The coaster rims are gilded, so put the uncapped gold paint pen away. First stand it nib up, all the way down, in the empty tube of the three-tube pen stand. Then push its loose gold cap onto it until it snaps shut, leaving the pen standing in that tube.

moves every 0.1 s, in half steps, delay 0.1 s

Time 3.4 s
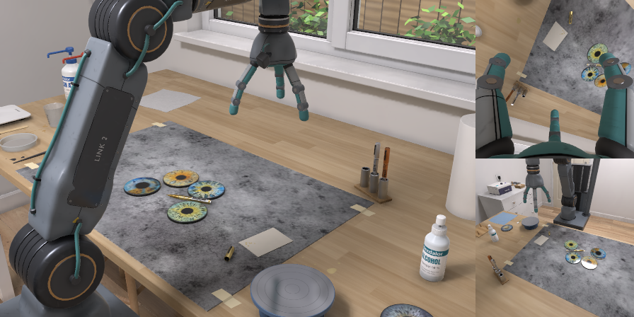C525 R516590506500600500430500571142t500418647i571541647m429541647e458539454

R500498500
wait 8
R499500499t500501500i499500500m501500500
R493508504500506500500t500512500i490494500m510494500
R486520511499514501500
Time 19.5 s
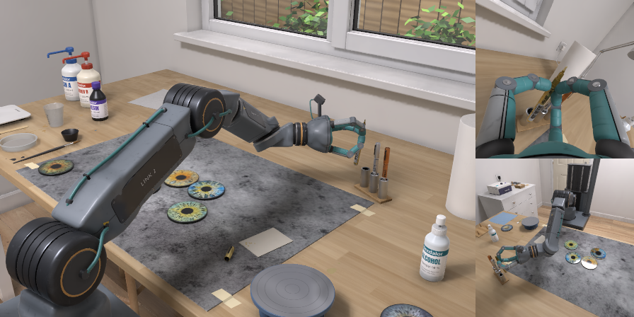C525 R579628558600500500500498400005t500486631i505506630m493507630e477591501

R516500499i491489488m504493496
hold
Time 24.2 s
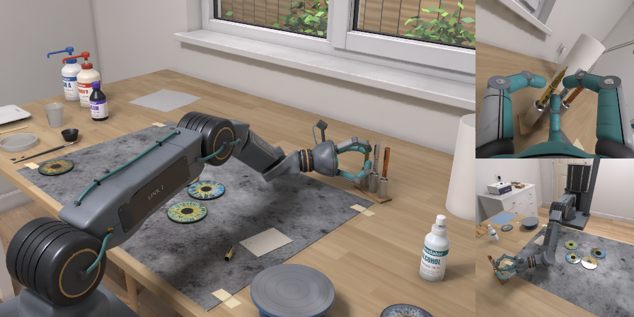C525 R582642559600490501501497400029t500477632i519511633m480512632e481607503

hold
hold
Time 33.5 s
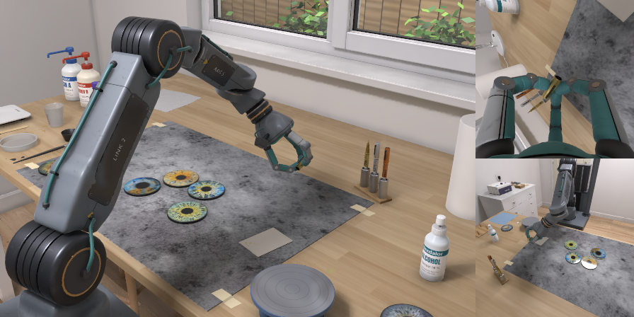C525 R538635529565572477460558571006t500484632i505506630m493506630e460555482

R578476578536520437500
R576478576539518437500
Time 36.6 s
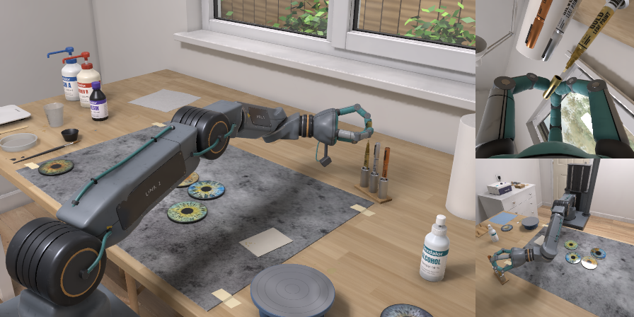C525 R583625560599500488512500599006t500484632i505506630m493506630e478604505

R501508499501500504500
R500510500503500506500
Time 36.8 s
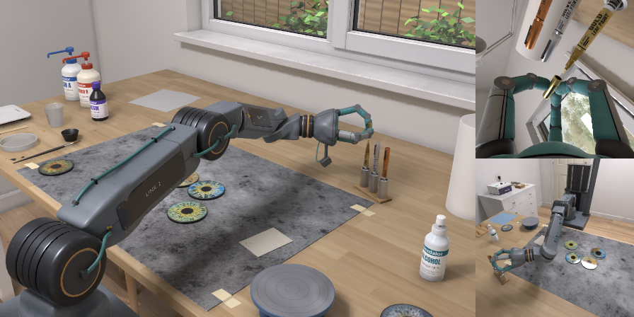C525 R583626560599501488512500599006t500484632i505506630m493506630e478604505

R500512500
R500514500
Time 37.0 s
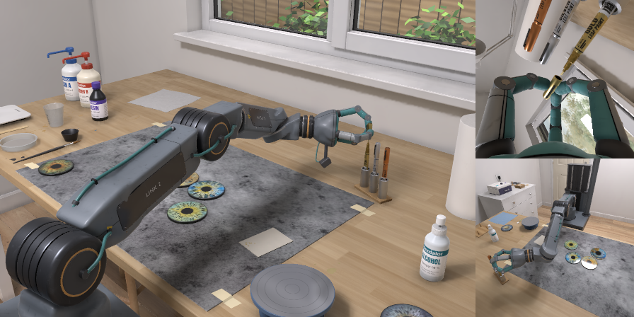C525 R583627560599502488512500599006t500484632i505506630m493506630e478605505

R500516497
R500518497
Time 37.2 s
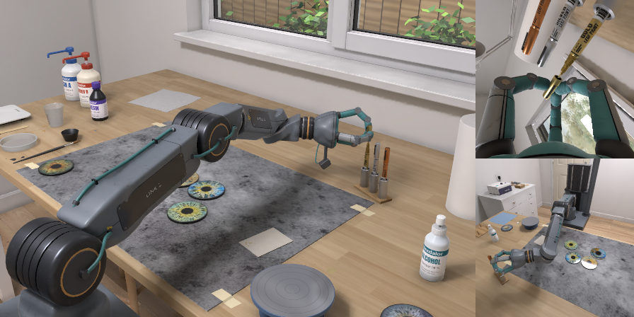C525 R583628560599503488512500599006t500484632i505506630m493506630e478606505

R500518497
R499520499
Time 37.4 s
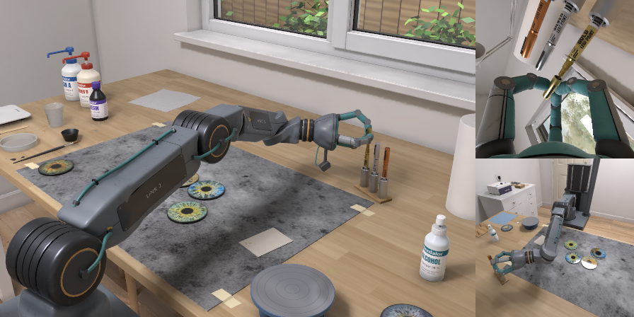C525 R583630560599503488512500599006t500484632i505506630m493506630e478606505

R499520499
R499522499
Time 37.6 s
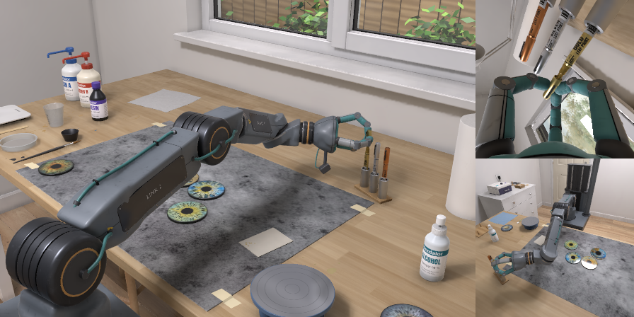C525 R583632560599503488512500599006t500484632i505506630m493506630e479607505

R500522497
R500522497
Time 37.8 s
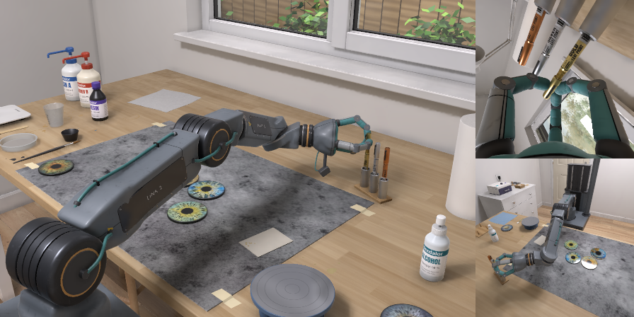C525 R583634561599503488512500599006t500484632i505506630m493506630e479609505

R500520497
R499518499
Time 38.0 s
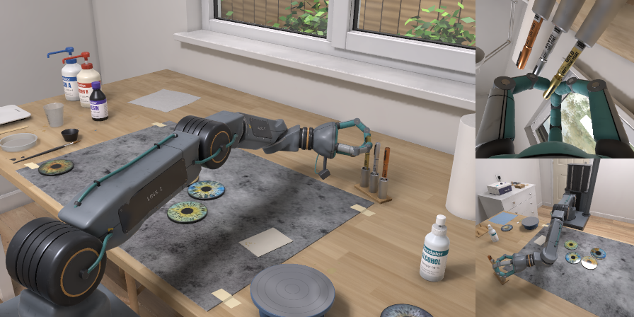C525 R583636560599503488512500599006t500484632i505506630m493506630e479610506

R499514499
R497514497
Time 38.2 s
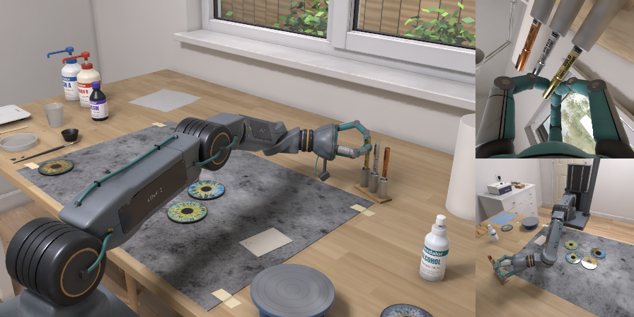C525 R583637561599503488512499599006t500484632i504506630m493506630e479611506

R500514497
R500510497
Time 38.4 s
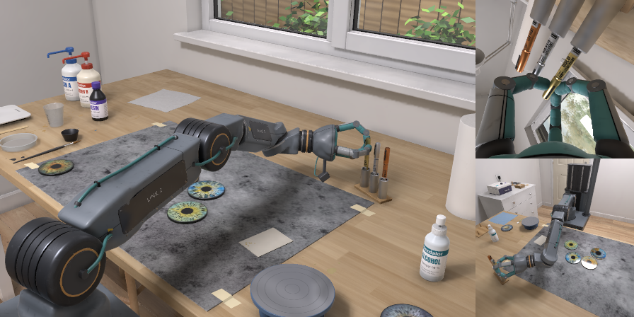C525 R583637560599503488512499599006t500484632i504506630m493506630e479611506

R500504497
R500496497
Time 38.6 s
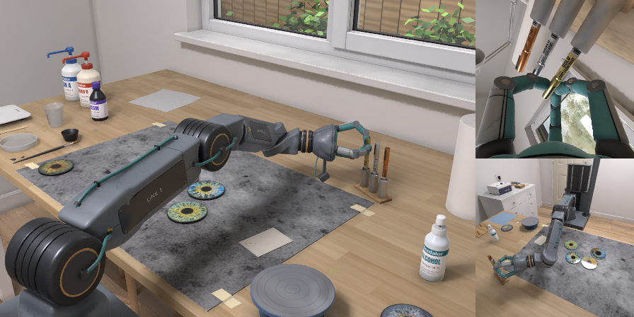C525 R583637560599503488512499599006t500484632i504506630m493506630e479611506

R500490497
R501488499
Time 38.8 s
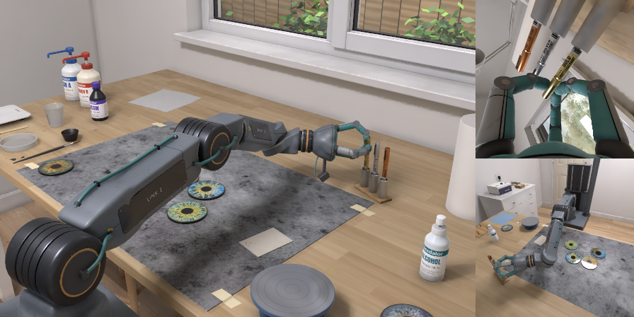C525 R583637560599503488512499599006t500484632i504506630m493506630e479611506

R501488499
hold
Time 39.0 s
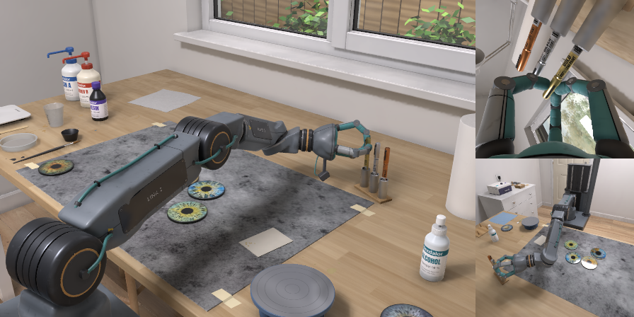C525 R583636560599503488512500599006t500484632i504506630m493506630e479610506

hold
hold
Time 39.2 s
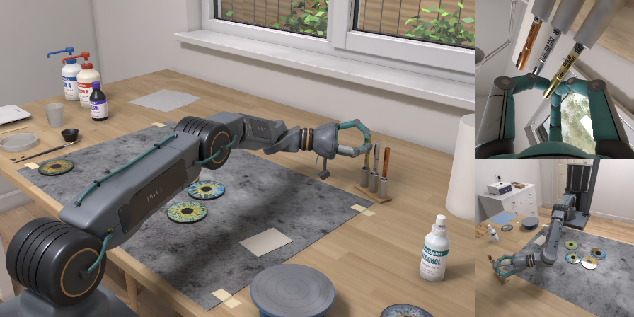C525 R583636560599503488512500599006t500484632i504506630m493506630e479610506

hold
R499502499
R497506497
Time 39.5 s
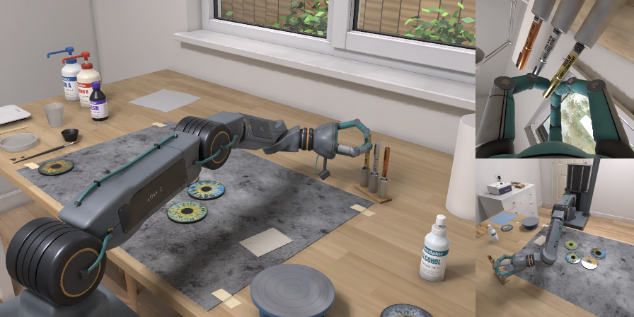C525 R583636560599503488512500599006t500484632i504506630m493506630e479610506

R499508499
R500506497
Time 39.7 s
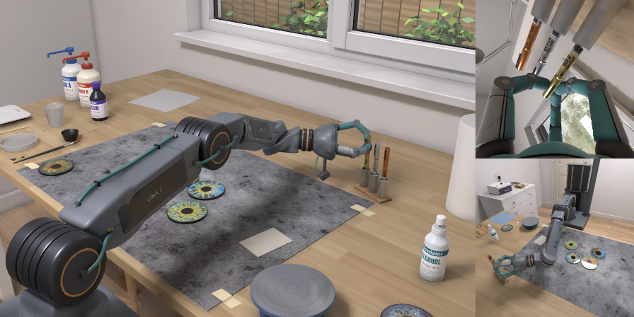C525 R583636560599503488512500599006t500484632i504506630m493506630e479610506

R500502497
hold
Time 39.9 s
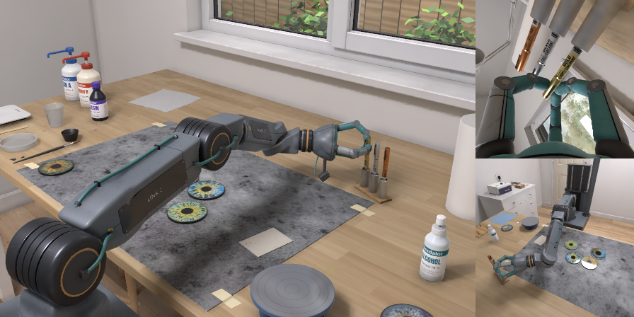C525 R583637560599503488512499599006t500484632i504506630m493506630e479611506

hold
Rt500509495i492494493m509494493
Rt500500499i499500500m501500500
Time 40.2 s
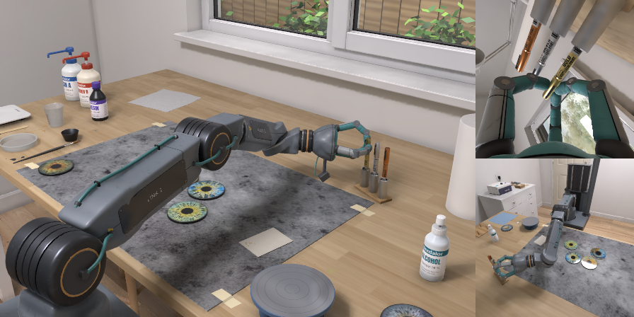C525 R583637560599503488512499599006t500483632i504506630m493506630e479611506

Rt500498500i502501500m498501500
Rt500496499i504502500m496502500
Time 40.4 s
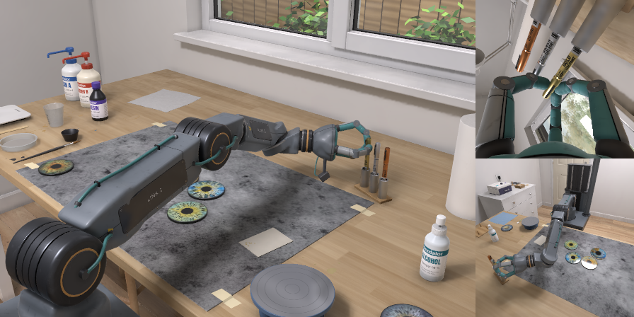C525 R583637560599503488512499599008t500482633i504507631m492507630e479611506

Rt500492499i512505500m491504500
Rt500492500i514505501m491504502
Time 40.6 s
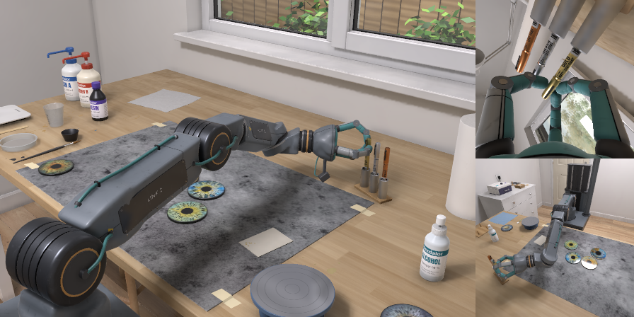C525 R583637560599503488512500599013t500480632i507508630m490508630e479611506

Rt500497500m492503502
Rt500502501i506501502
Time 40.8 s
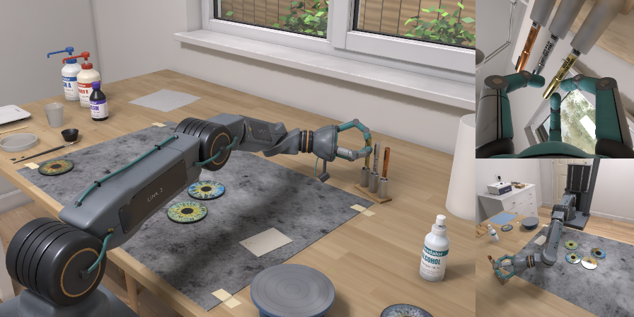C525 R583637560599503488512500599029t500474632i517512631m483511631e479611506

Rt500503500
hold
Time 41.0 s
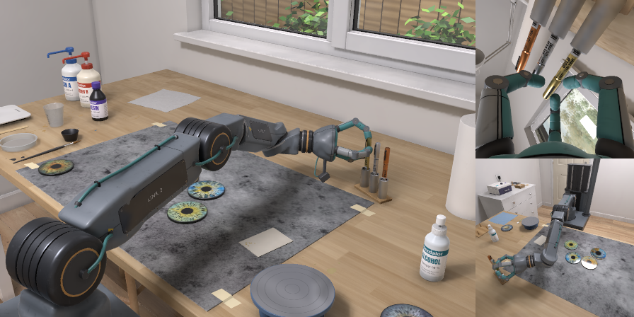C525 R583637560599503488512500599029t500476633i519512632m481511632e479611506

R493498498m499500501
R484498498
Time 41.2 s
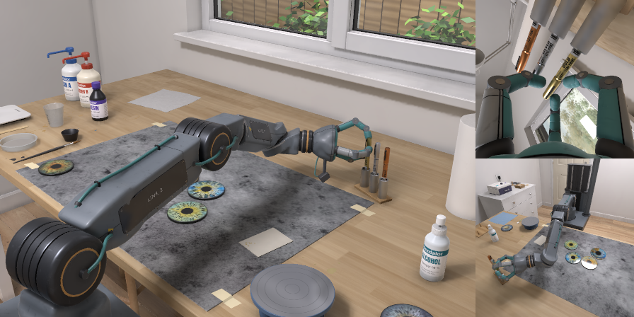C525 R583637560599503488512500599029t500477632i520512633m481511632e479611506

R470496501
R453492503
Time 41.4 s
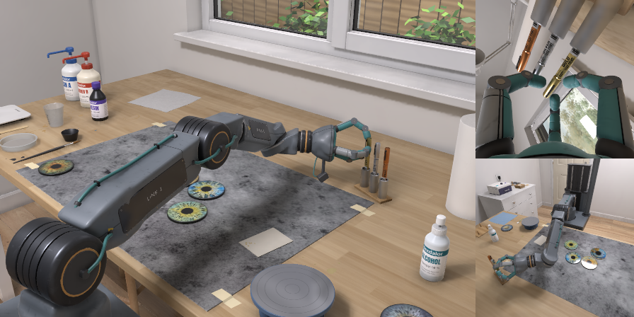C525 R582637560599503488512500599030t500477632i520512633m480511633e479610506

R439484506
R429470507
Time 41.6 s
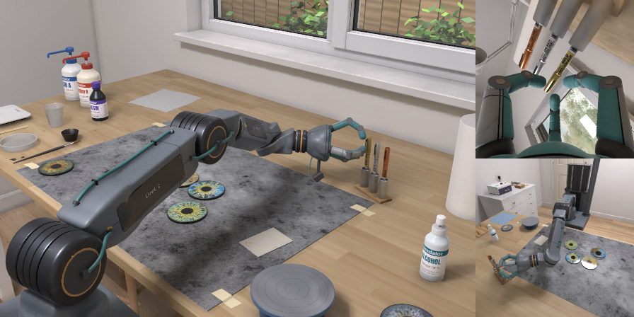C525 R576637561599503488512500599030t500477632i520512633m480511633e476605507

R431458506
R433452506
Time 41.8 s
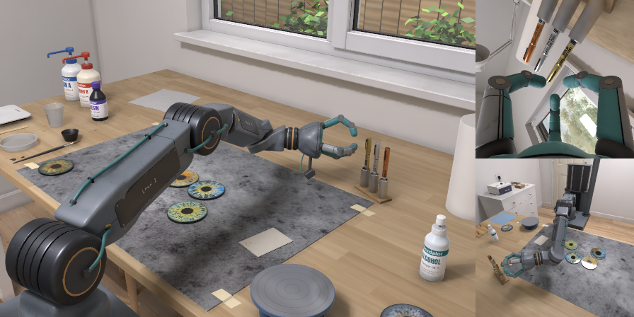C525 R572635562599503488512500599030t500477632i520512633m480511633e474603507

R450456503
hold
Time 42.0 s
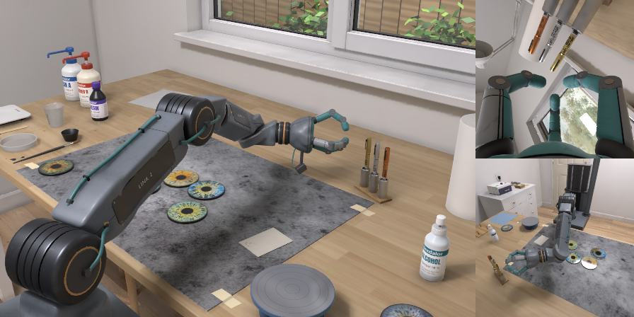C525 R567631562599503488512499599030t500477632i520512633m480511633e471597507

R487484498500502500500
hold
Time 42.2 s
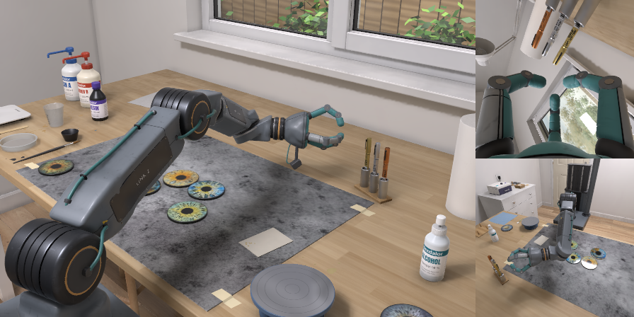C525 R565629563599503488512500599030t500477632i520512633m480511633e469594507

R499496499
hold
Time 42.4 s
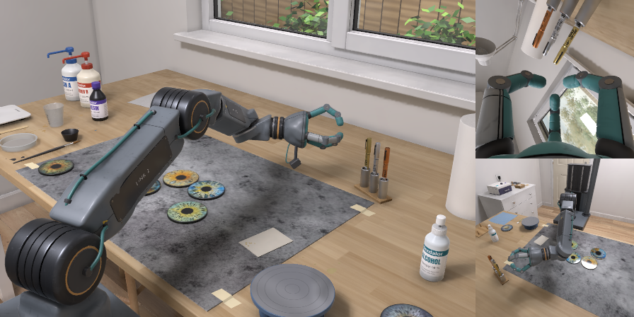C525 R564628563599503487513500599030t500477632i520512633m480511633e468594507

hold
hold
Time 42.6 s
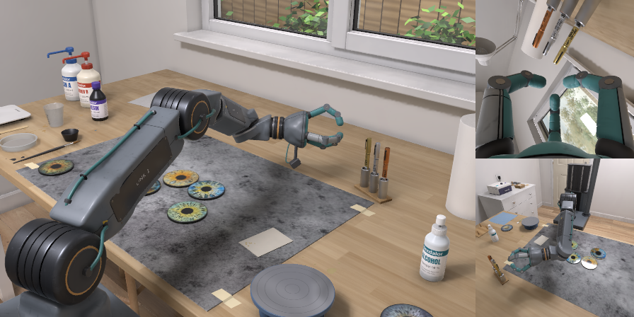C525 R564628563599503487513500599030t500477632i520512633m480511633e468594507

hold
hold
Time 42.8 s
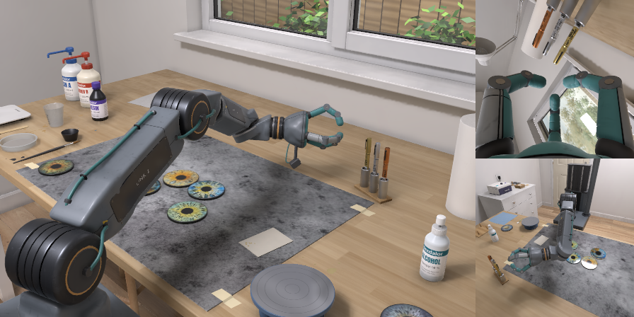C525 R564628563599503487513500599030t500477632i520512633m480511633e468594507

hold
hold
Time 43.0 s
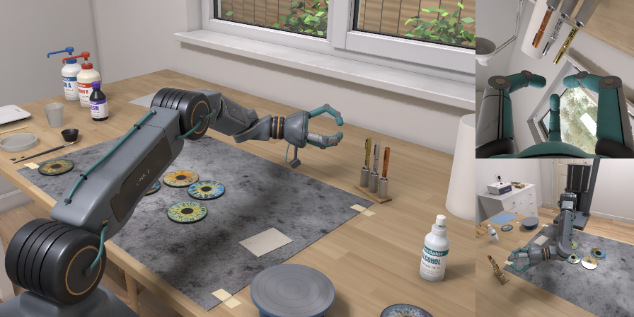C525 R564628563599503487513500599030t500477632i520512633m480511633e468594507

hold
hold
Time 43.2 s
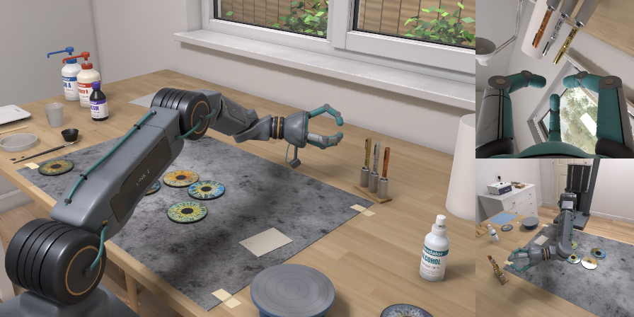C525 R564629563599503487513500599030t500477632i520512633m480511633e468594507

done
